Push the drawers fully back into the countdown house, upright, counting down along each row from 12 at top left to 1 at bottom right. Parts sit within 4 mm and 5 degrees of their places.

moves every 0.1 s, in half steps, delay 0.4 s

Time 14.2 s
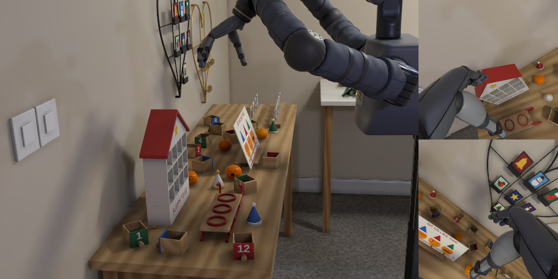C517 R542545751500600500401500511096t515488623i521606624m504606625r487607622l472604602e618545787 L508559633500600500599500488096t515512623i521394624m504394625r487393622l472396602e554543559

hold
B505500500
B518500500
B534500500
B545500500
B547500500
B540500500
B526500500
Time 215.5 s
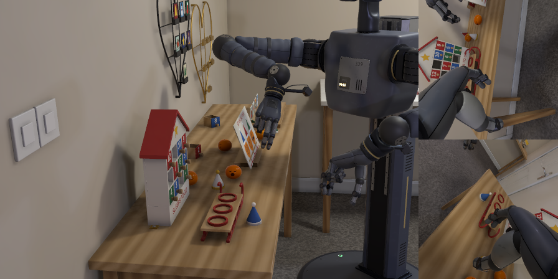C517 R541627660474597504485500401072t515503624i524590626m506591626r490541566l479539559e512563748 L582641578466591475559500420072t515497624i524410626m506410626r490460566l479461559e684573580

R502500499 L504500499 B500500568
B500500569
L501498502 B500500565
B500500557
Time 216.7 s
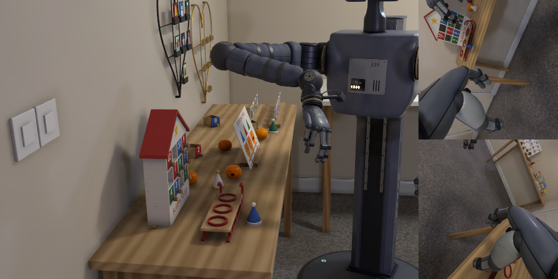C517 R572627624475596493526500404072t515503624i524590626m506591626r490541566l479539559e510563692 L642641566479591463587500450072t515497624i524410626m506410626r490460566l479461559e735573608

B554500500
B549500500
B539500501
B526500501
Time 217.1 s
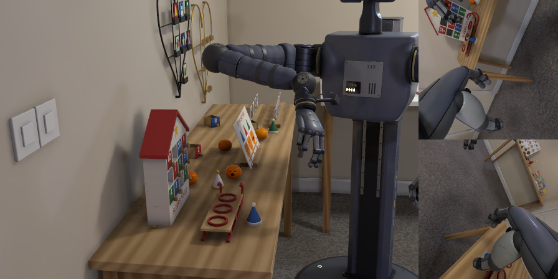C517 R564627610475596493526500403072t515503624i524590626m506591626r490541566l479539559e503563682 L633641552479591463587500450072t515497624i524410626m506410626r490460566l479461559e728573597

B510500499
B501500493
B498500484
B499500472
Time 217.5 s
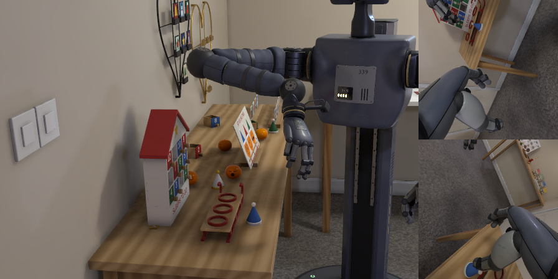C517 R553628593475597493526500404072t515503624i524590626m506591626r490541566l479539559e492563663 L623642534479591464587500450072t515497624i524410626m506410626r490460566l479461559e718573579

R495502497 L495502497 B500500461
B501500451
L496500501 B500500443
R499498504 L499498502 B500500436
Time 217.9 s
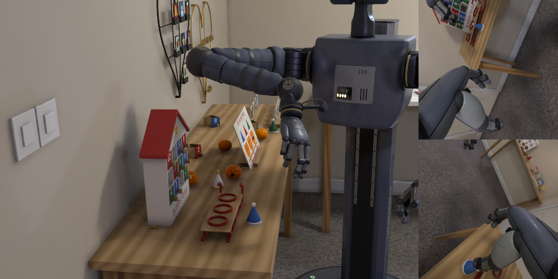C517 R551627595474596494523500403072t515503624i524590626m506591626r490541566l479539559e491563664 L619641535478591464585500448072t515497624i524410626m506410626r490460566l479461559e714573574

B500500431
B500500427
L498500501 B500500423
B500500421
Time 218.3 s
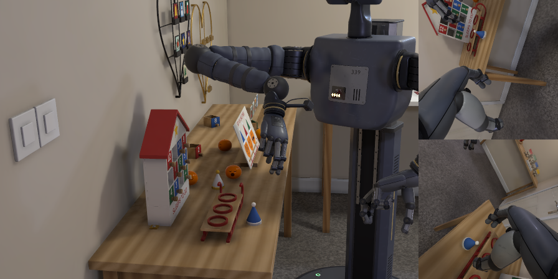C517 R539627604474597497510500401072t515503624i524590626m506591626r490541566l479539559e489563683 L598642536474591467578500437072t515497624i524410626m506410626r490460566l479461559e698573563

B500500422
B500500424
B500500427
B500500432
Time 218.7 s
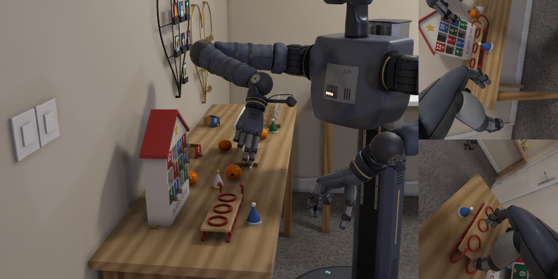C517 R524627625474597503488500401072t515503624i524590626m506591626r490541566l479539559e493563712 L567642545467591474562500421072t515497624i524410626m506410626r490460566l479461559e669573549

B500500439
B500500447
B500500456
L501500498 B500500465
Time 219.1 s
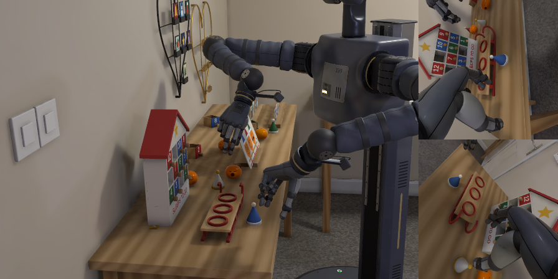C517 R513627653476597509463500407072t515503624i524590626m506591626r490541566l479539559e503563742 L533641564462591483539500408072t515497624i524410626m506410626r490460566l479461559e637573542

R501500498 B500500475
L501500498 B500500487
L503500497
hold
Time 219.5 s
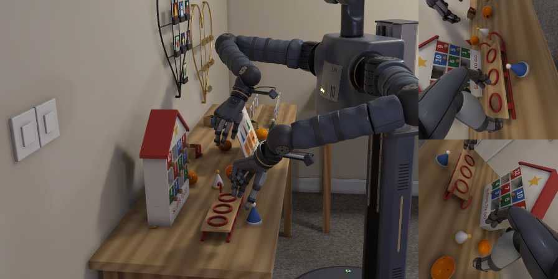C517 R509627670477597513449500414072t515503624i524590626m506591626r490541566l479539559e514563761 L516641580459591489525500403072t515497624i524410626m506410626r490460566l479461559e613573542

hold
hold
R500500500
hold
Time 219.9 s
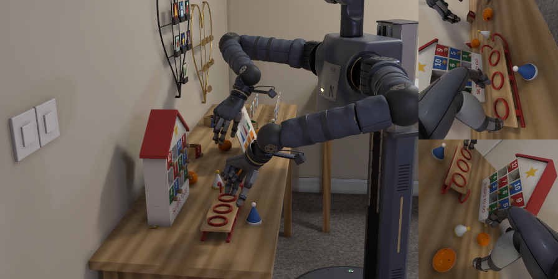C517 R509627674478597514446500416072t515503624i524590626m506591626r490541566l479539559e518563766 L513641583459591491521500402072t515497624i524410626m506410626r490460566l479461559e607573542

hold
R501476510500498500500 L507500473
R502450522502494501500 L513500442
R505434542508484500500 L519498418
R506432560514474498500 L522498407
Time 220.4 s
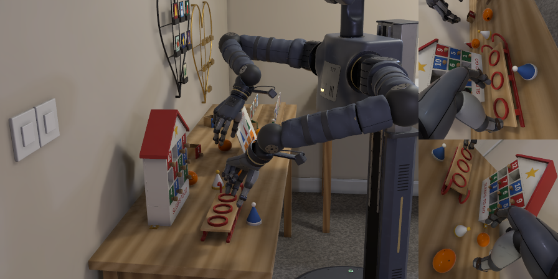C517 R509627673478597514446500416072t515503624i524590626m506591626r490541566l479539559e518563766 L513641583459591491522500402072t515497624i524410626m506410626r490460566l479461559e607573542

R506436573518472497500 L519500420
R504446582517472495500 L513500442
R504456588517474495500 L506500469
R505464594517474495500e565500569 L502500491
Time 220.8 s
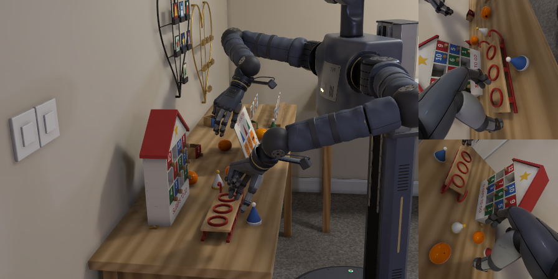C517 R509620677477596515450501414072t515503624i524590626m506591626r490541566l479539559e522558772 L515641574459591491522500402072t515497624i524410625m506410626r490460566l479461559e612574542

R507472600517476495500
R506480604515476496500 L500500500
R507488606512476499500
R507494608509478502500
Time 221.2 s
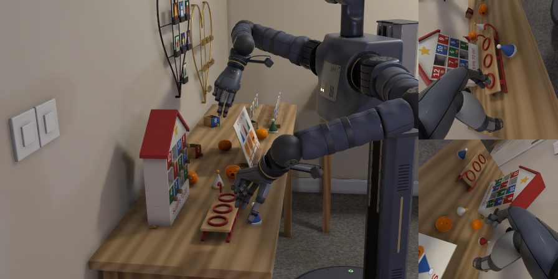C517 R510606696475594522471514405072t515503624i524590626m506591626r490541566l479539559e534554788 L518641558459591491521500402072t515497624i524410626m506410626r490460566l479461559e616575541

R510502609507478504500
R512508609504478505500
R513514606502478508500
R513518606500478508500
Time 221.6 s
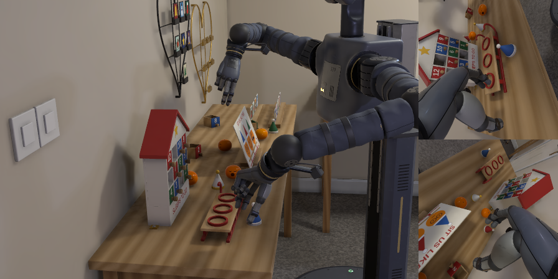C517 R512601718472592526489524404072t515503624i524590626m506591626r490541566l479539559e551559803 L518641558459591491522500402072t515497624i524410626m506410626r490460566l479461559e615575541

R513522606496478509500e608564516
R514526604495480512500e603566505
R516530601493480512500e596560496
R518534603493478512500e590552489
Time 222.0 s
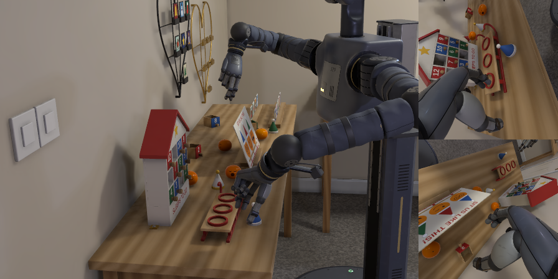C517 R514602741463590523504526404072t515503624i524590626m506591626r490541566l479539559e573572814 L518641558459591491522500402072t515497624i524410626m506410626r490460566l479461559e615575541

R520538602495478512500e577546485
R521540600495480512500e564538482
R523542597495480512500e551532482
R524544595497480511500e539524485
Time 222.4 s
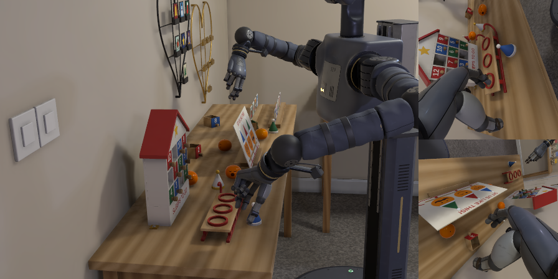C517 R517608764453587512517522404072t515503624i524590626m506591626r490541566l479539559e596585816 L518641558459591491522500402072t515497624i524410625m506410626r490460566l479461559e615575541

R528546594498482509500e528518488
R530548591502486506500e520514490
R531550589503492503500e516510491
R534550586
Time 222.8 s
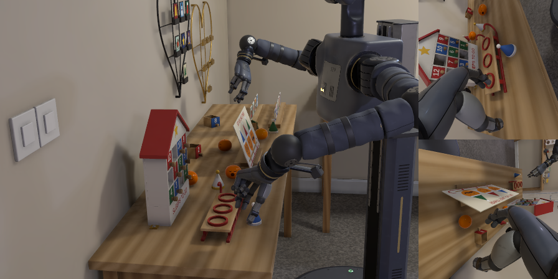C517 R521616786444583499530520407072t515503624i524590626m506591626r490541566l479539559e611594812 L518641558459591491522500402072t515497624i524410625m506410626r490460566l479461559e615575541

R539552582
R543556579
R546562575
R545564564
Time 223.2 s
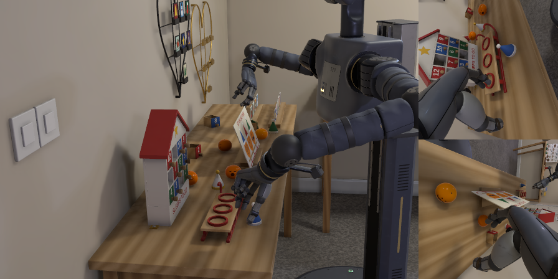C517 R527627805440580492539521410072t515503624i524590626m506591626r490541566l479539559e616598809 L518641558459591491522500402072t515497624i524410625m506410626r490460566l479461559e616575541

R535558542
R521548523e499514496
R508526508
hold
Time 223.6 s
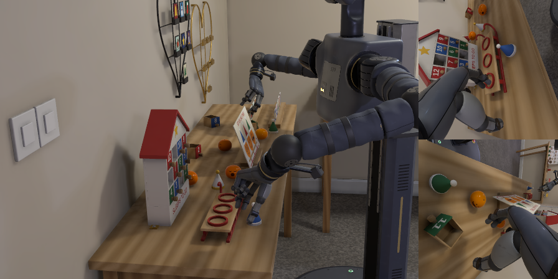C517 R535638821440580492539521410072t515503624i524590626m506591626r490541566l479539559e619599808 L518641558459591491522500402072t515497624i524410626m506410626r490460566l479461559e615575541

R500500500
hold
R500502500t500504500i500497500m500496500
R500516500
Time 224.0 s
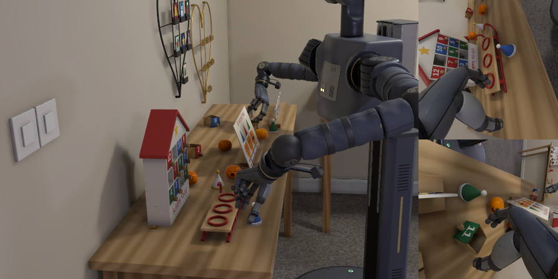C517 R542649829440580493539521410072t515503624i524590626m506591626r490541566l479539559e620601807 L518641558459591491522500402072t515497624i524410626m506410626r490460566l479461559e615575541

R500532500t500504500i500497500m500495500
R500540500t499504500i500496500m500495500
R500538500t499504500m500495500
R500528500t500504500i500496500m500495500
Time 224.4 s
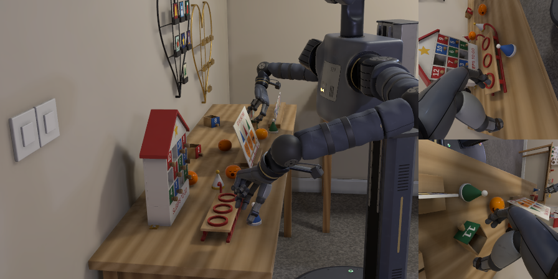C517 R542650829440580493539521410069t515505625i524589626m506589626r490541566l479539559e620601807 L518641558459591491522500402072t515497624i524410626m506410626r490460566l479461559e615575541

R500518500t500504500i500496500m500494500
R500510500t500504500i500496500m500494500
Rt500504500i500495500m500494500
Rt500504500i500495500m500494500
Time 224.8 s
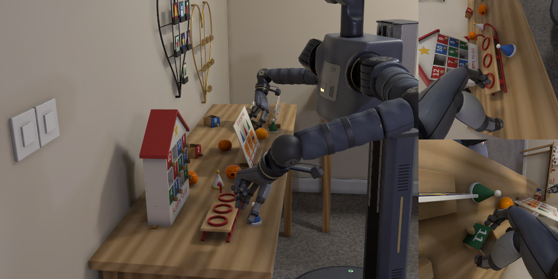C517 R542657829440580493539521410060t515509625i524585626m506584626r490541566l479539559e619603807 L518641558459591491522500402072t515497624i524410626m506410626r490460566l479461559e615575541

Rt500499500i500494500m500499500
Ri500499500m500498499
Rt500507499i499498499m500496498r500500499l500500499
Rt501516498i499496499m500493498r500500497l501500497
Rt501520497i499493499m500491498
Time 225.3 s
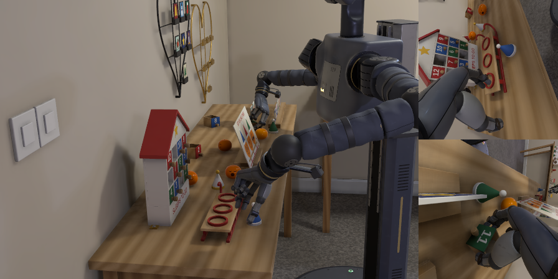C517 R542660829440580493539521410050t515513625i524580626m506577626r490541566l479539559e618604806 L518641558459591491522500402072t515497624i524410626m506410626r490460566l479461559e615575541

Ri499492499r500500497
Rt501518498i499491499m500489498r500500497l501500497
Rm499489497
Rr500500497
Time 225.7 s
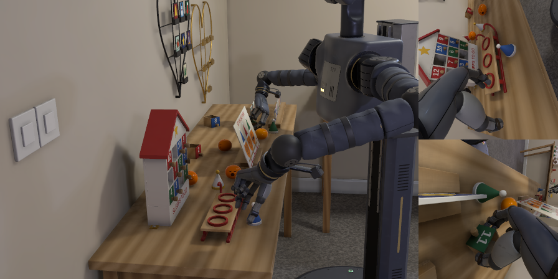C517 R542660829440580493539521410048t515513624i524578625m506575625r490541565l479539558e618604806 L518641558459591491522500402072t515497624i524410625m506410626r490460566l479461559e615575541

Rr500500497l500500498
hold
Rt501519497i500492499r500501497l500501498
R500496500
R498480499
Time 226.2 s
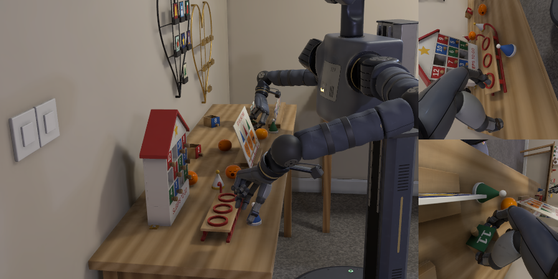C517 R542660829440580493539521410047t515514624i523577625m506575626r490540561l479539555e618604806 L518641558459591491522500402072t515497624i524410626m506410626r490460566l479461559e615575541

R493458496t500519497r499501498l500501499
R479434485
R463418471
R448418456e480486512
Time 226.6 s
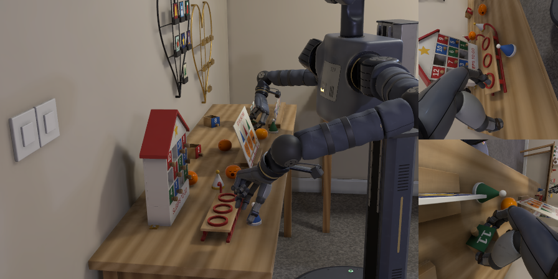C517 R542660829440580493539521410047t515514624i524577625m506575625r491541558l479540552e618604806 L518641558459591491522500402072t515497624i524410626m506410626r490460566l479461559e615575541

R441428446e476492511
R440442434498500501500
R444450424
R448456417500502500500
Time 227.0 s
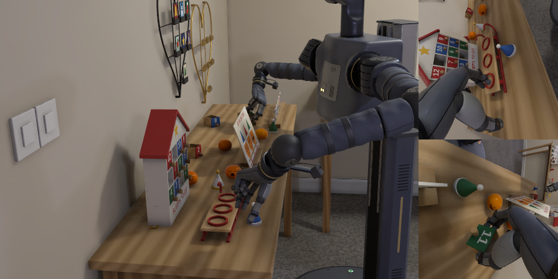C517 R539649827440580493539521410047t515514624i524577625m506575625r490542556l479541551e618600808 L518641558459591491522500402072t515497624i524410626m506410626r490460566l479461559e615575541

R450462410501506502500
R455468405504510501500e479494506
R460472401508512498500e475492507
R465474398512512497500e466478512
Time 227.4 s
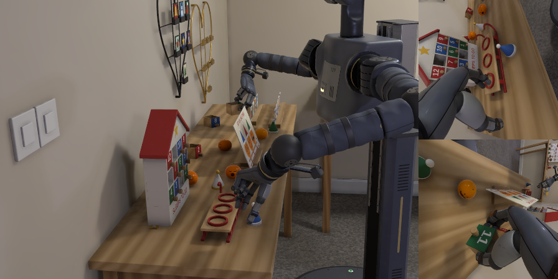C517 R525633812441580493539521410047t514514624i524577625m506575625r490542556l479541551e613598810 L518641558459591491522500402072t515497624i524410625m506410626r490460566l479461559e616575541

R469476395515514494500e452466515
R473480393516514491500e434458516
R473482393516512491500e414448513
R476484392516512491500
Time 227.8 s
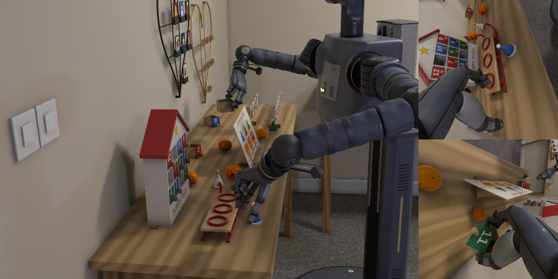C517 R515626792441581500533524409047t514514624i524577625m506575625r490542556l479541551e608595812 L518641558459591491522500402072t515497624i524410625m506410626r490460566l479461559e615575541

R480486391514512492500
R484488390510512493500
R487488392507510494500
R488488391503510497500
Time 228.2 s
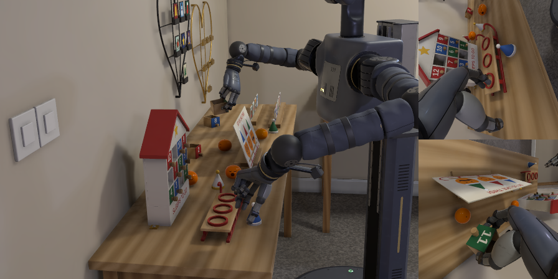C517 R508621769447583516526534410047t514514624i524577625m506575625r490542556l479541551e593586815 L519641558459591491522500402072t515497624i524410626m506410626r490460566l479461559e615575541

R490490391500512500500e398436454
R493492392497512503500e406440445
R493492394496510507500e412448437 L500500500
R495494393492510508500e419458433
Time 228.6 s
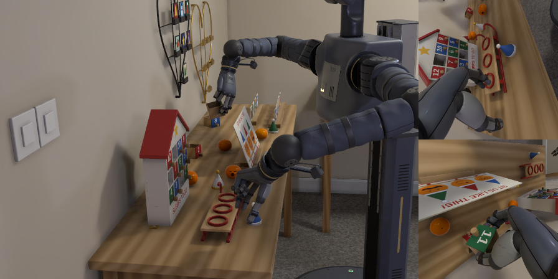C517 R505619745454584529520541411047t514514624i524577625m506575625r490542556l479541551e569571813 L518641558459591491522500402072t515497624i524410626m506410626r490460566l479461559e616575541

R497494393489510511500e426462429
R499494392487510514500e431468424
R499496392486510516500e434478419
R499498392486512518500e436484410
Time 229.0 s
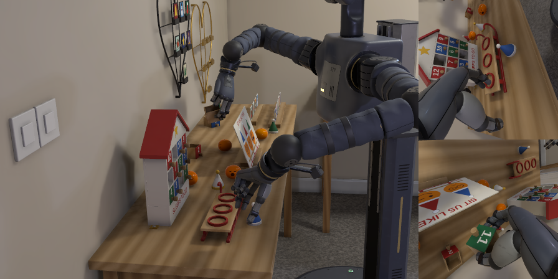C517 R503617725455583532513542410047t514514624i524577625m506575625r490542556l479541551e547558801 L518641558459591491522500402072t515497624i524410626m506410626r490460566l479461559e615575541

R499498392486512518500e439486401
R499500392486510518500
R500500394488510518500
R500502394490512515500
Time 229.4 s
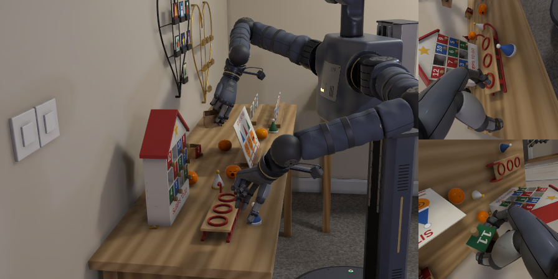C517 R502616698449581529501535406047t514514624i524577625m506575625r490542556l479541551e531551783 L518641558459591491522500402072t515497624i524410625m506410626r490460566l479461559e615575542

R497502391491512513500e470502376
R497502391496510509500
R495502391500506506500
R493504392499504502500
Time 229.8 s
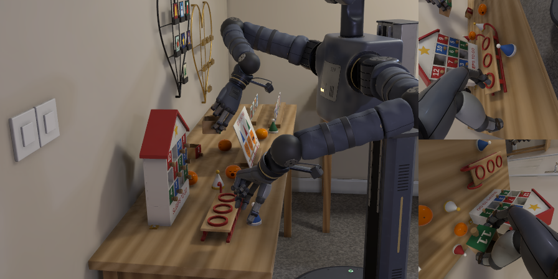C517 R502616674441576527489525404047t514514624i524577625m506575625r490542556l479541551e519549760 L518641558459591491522500402072t515497624i524410625m506410626r490460566l479461559e615575541

R489506393e507514396
R483506395e513514403
R475506395e511536414
R462506401e508568425
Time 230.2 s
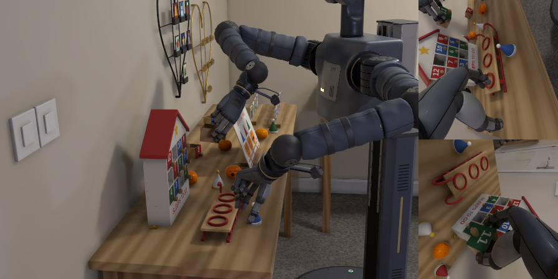C517 R501616650438573529480521404047t514514624i524577625m506575625r490542556l479541551e514550733 L518641558459591491522500402072t515497624i524410626m506410626r490460566l479461559e615575542

R450508416e508582440
R444508449e505570467
R447504480e501548487 Le499494498
R466500497e499522502
